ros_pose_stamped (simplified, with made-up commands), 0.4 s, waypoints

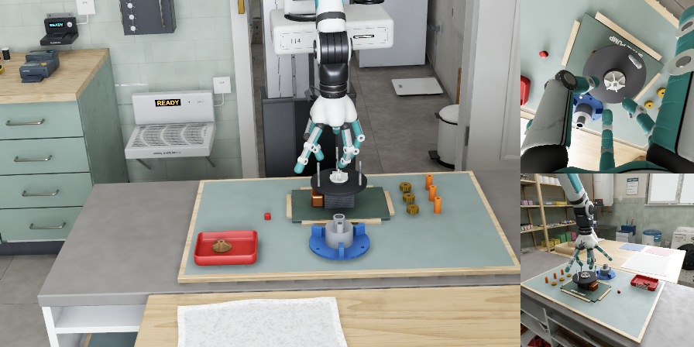R 585 -4 145, 0 0 -100, 48 88 0, 49, tips 0 -32 147, 112 -36 129, 19 27 146, -19 26 146, -112 -37 129. Base. Camera 2062 -191 849, -90 1 -44, 4 100 -6
pose: {position: {x: 0.5846, y: -0.0037, z: 0.1452}, orientation: {x: 0.248, y: 0.969, z: -0.001, w: 0.001}}
gripper: {position: 0.0488}
thumb: {thumb_x: 0.0000, thumb_y: -0.0321, thumb_z: 0.1470}
index: {index_x: 0.1125, index_y: -0.0363, index_z: 0.1292}
middle: {middle_x: 0.0192, middle_y: 0.0265, middle_z: 0.1464}
ring: {ring_x: -0.0190, ring_y: 0.0261, ring_z: 0.1462}
little: {little_x: -0.1123, little_y: -0.0366, little_z: 0.1295}
base: {forward: 0.0000, left: 0.0000, turn_left: 0.000}

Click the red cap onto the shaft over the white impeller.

pose: {position: {x: 0.6008, y: -0.0876, z: 0.1501}, orientation: {x: -0.053, y: 0.999, z: 0.000, w: 0.001}}
gripper: {position: 0.0486}
thumb: {thumb_x: 0.0000, thumb_y: -0.0328, thumb_z: 0.1467}
index: {index_x: 0.1122, index_y: -0.0360, index_z: 0.1297}
middle: {middle_x: 0.0197, middle_y: 0.0270, middle_z: 0.1466}
ring: {ring_x: -0.0182, ring_y: 0.0255, ring_z: 0.1461}
little: {little_x: -0.1124, little_y: -0.0367, little_z: 0.1294}
base: {forward: -0.0001, left: 0.0002, turn_left: 0.000}
